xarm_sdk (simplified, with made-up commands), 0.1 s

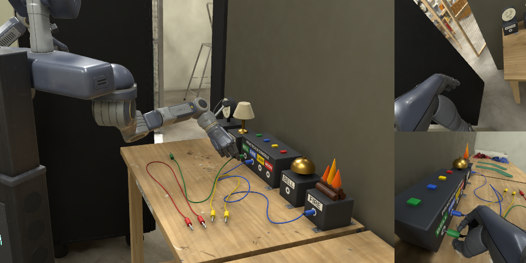R 616 -344 45, 39 -33 -86, -65 -76 0, 9, tips 14 30 124, 15 64 126, 7 44 64, -10 42 57, -22 42 51. L 390 337 344, 0 0 -100, -100 0 0, 96, tips 15 12 123, 21 -106 124, 4 -106 125, -13 -107 122, -28 -104 102. Base. Camera -779 -976 676, 82 47 -33, 51 -86 2
right.set_servo_cartesian([615.8, -344.3, 44.5, -179.7, -31.0, -40.9])
right.set_gripper_position(76)
right.move_thumb(14.5, 30.2, 124.4)
right.move_index(15.3, 63.5, 125.7)
right.move_middle(6.7, 43.9, 64.1)
right.move_ring(-10.0, 42.4, 56.5)
right.move_little(-21.8, 41.6, 51.4)
left.set_servo_cartesian([389.6, 337.4, 343.7, 179.8, -0.1, -90.0])
left.set_gripper_position(850)
left.move_thumb(15.1, 12.0, 123.1)
left.move_index(21.1, -105.7, 124.2)
left.move_middle(4.0, -106.2, 125.3)
left.move_ring(-12.5, -106.9, 121.5)
left.move_little(-28.1, -104.4, 102.2)
base.move(0.0, 0.0, 0.0)

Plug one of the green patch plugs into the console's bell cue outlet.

right.set_servo_cartesian([607.8, -337.5, 43.2, -179.8, -31.0, -40.9])
right.set_gripper_position(88)
right.move_thumb(14.5, 29.4, 124.4)
right.move_index(15.0, 65.0, 125.0)
right.move_middle(6.7, 43.4, 70.6)
right.move_ring(-10.0, 41.4, 60.5)
right.move_little(-20.8, 39.6, 57.4)
left.set_servo_cartesian([389.1, 337.8, 343.8, 179.9, -0.1, -90.0])
